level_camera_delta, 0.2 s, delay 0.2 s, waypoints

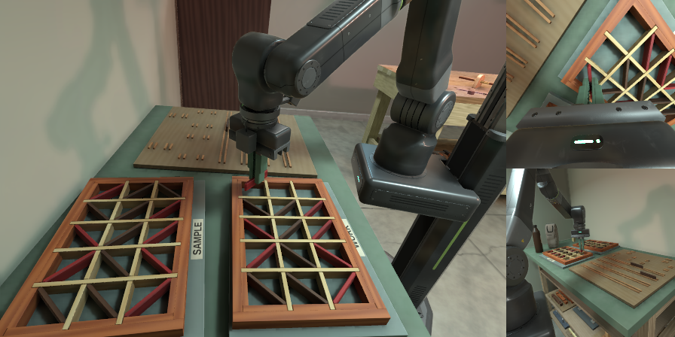R 33 302 457, 5 100 6, 75 0 -66, 5. Camera 368, 4 53 85, 100 -8 0

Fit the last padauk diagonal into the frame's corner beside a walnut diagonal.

R501500502500499500495
